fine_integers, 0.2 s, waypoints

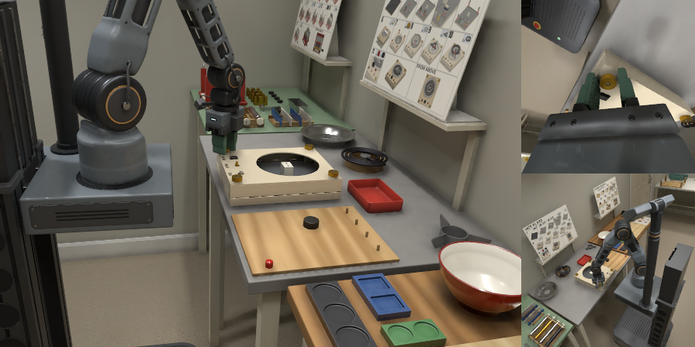R 318 185 75, -1 0 -100, 70 72 0, 31. Base. Camera 178 -964 501, 19 90 -40, 98 -19 5
31798,18456,7504,-11773,-29050,-24,3098,0,0,0

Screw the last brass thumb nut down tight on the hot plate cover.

31820,18484,7487,-11018,-29345,-16,0,12,2,6
